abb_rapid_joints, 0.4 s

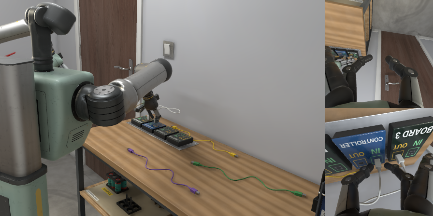R joints 102 7 -114 63 -62 -4 84, 754 -65 840, 46 -4 -89, 41 90 17, 24, tips 0 -21 145, 23 100 132, 0 20 147, -23 100 132. L joints 147 69 -121 114 -79 16 26, 527 357 1040, 41 -15 -90, 34 94 0, 29, tips 0 24 145, 23 -103 129, 0 -23 147, -23 -103 129. Torso joints 603. Base. Camera -727 -804 1427, 86 40 -30, 43 -90 4
T_ROB_R: MoveAbsJ [101.8,7.3,-114.0,62.8,-61.8,-3.7,84.5], vmax, fine, tool0;
T_ROB_R: g_MoveTo 23.9;
T_ROB_R: Set_thumb [0.0,-21.4,145.2];
T_ROB_R: Set_index [23.0,99.9,131.6];
T_ROB_R: Set_middle [0.0,20.2,147.0];
T_ROB_R: Set_ring [-23.0,99.6,131.8];
T_ROB_L: MoveAbsJ [146.9,68.6,-120.6,114.2,-79.3,16.3,26.0], vmax, fine, tool0;
T_ROB_L: g_MoveTo 29.5;
T_ROB_L: Set_thumb [0.0,24.3,145.1];
T_ROB_L: Set_index [23.0,-102.7,128.9];
T_ROB_L: Set_middle [0.0,-22.8,146.6];
T_ROB_L: Set_ring [-23.0,-103.1,128.6];
Set_torso [603.1];
Set_base [0.0,0.0,0.0];

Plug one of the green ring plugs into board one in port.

T_ROB_R: MoveAbsJ [107.2,9.1,-113.0,69.2,-65.4,-2.0,86.0], vmax, fine, tool0;
T_ROB_R: g_MoveTo 29.7;
T_ROB_R: Set_thumb [0.0,-24.8,144.8];
T_ROB_R: Set_index [23.0,103.2,128.4];
T_ROB_R: Set_middle [0.0,23.0,147.0];
T_ROB_R: Set_ring [-23.0,103.2,128.4];
T_ROB_L: MoveAbsJ [146.9,68.6,-120.6,114.2,-79.3,16.3,26.1], vmax, fine, tool0;
T_ROB_L: g_MoveTo 29.7;
T_ROB_L: Set_thumb [0.0,23.7,145.0];
T_ROB_L: Set_index [23.0,-102.8,128.8];
T_ROB_L: Set_middle [0.0,-22.2,146.5];
T_ROB_L: Set_ring [-23.0,-103.6,128.9];
